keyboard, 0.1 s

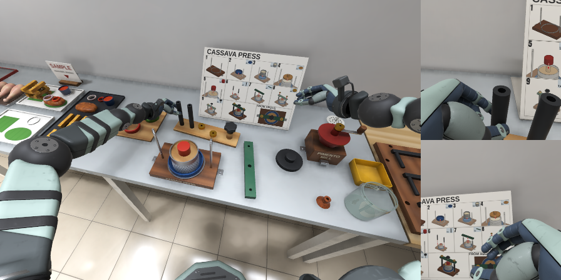R 267 341 442, -70 58 41, 51 1 86, 21, tips 13 23 104, 18 56 105, 4 55 105, -11 56 102. L -134 512 583, 77 62 17, 20 1 -98, 5, tips 13 -27 104, 13 -53 105, 6 -37 59, -8 -34 53. Base. Head -5 50. Camera 605, 0 77 64, 100 0 0

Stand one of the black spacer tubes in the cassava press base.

R> x1 L> r10 s1 x5 middle 0 0 -1 ring 0 0 -1
